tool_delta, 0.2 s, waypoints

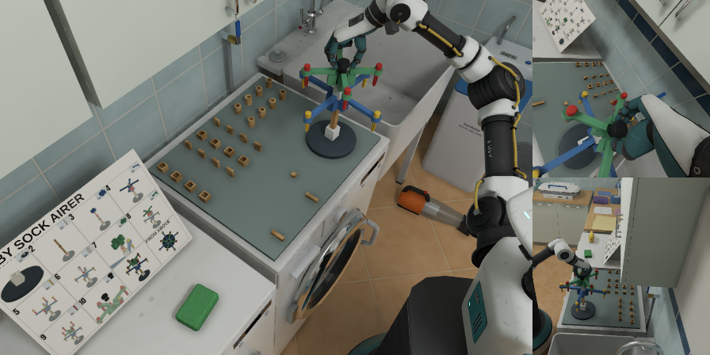R 206 737 963, 0 100 0, -99 0 14, 30, tips 15 24 124, 24 69 126, 6 70 125, -10 42 56, -22 41 51. Base. Camera 1901, 0 79 62, 100 0 0

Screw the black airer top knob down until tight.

R499499500500500470511t500494500i500507500m500506500r500498503l500500503 B500500500
